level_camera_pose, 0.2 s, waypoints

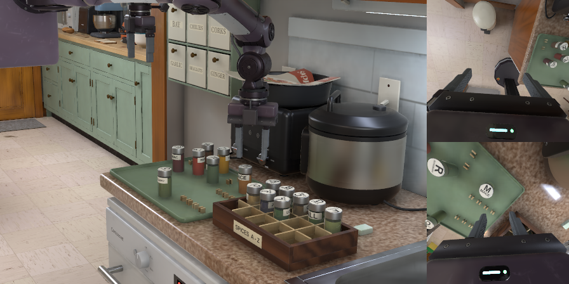R 96 402 1437, 0 100 0, 97 0 -24, 47. L -217 235 1911, 0 100 0, 55 0 -83, 110. Base. Camera 527, 0 25 97, 100 -1 0
R524601609500600500597500476047 L446559728500600500555500417110 B500500500

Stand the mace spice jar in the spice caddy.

R522602618500600500597500476047
